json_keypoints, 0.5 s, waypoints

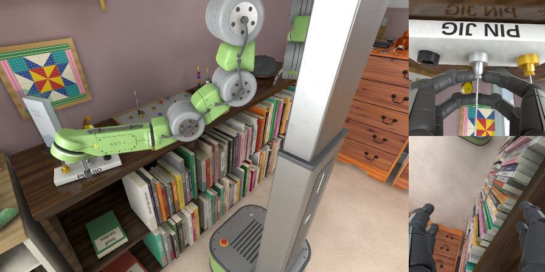R 252 -524 86, 0 -1 -100, 91 41 0, 126, tips 18 -74 147, 18 74 147, -18 74 147, -18 -74 147. L 471 545 61, 75 -20 -63, 25 97 -1, 7, tips 18 12 130, 18 -11 131, -18 -6 129, -18 6 129. Base. Camera -303 665 549, 61 -57 -55, -69 -72 -3
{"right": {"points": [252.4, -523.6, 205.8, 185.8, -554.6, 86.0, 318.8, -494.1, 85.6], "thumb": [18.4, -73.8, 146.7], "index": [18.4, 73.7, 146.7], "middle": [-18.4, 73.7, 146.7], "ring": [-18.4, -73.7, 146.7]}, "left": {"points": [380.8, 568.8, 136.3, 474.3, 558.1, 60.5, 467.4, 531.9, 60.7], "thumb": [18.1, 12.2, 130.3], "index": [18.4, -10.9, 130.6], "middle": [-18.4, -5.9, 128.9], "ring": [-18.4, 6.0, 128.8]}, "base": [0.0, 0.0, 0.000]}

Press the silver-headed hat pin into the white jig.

{"right": {"points": [252.4, -523.8, 205.7, 185.8, -554.7, 85.9, 318.8, -494.2, 85.6]}, "left": {"points": [380.5, 568.8, 126.6, 473.0, 554.8, 50.8, 468.0, 535.4, 50.9], "thumb": [18.1, -3.3, 120.3], "index": [18.4, 12.6, 113.2], "middle": [-18.4, 13.6, 114.4], "ring": [-18.4, -13.0, 114.3]}}
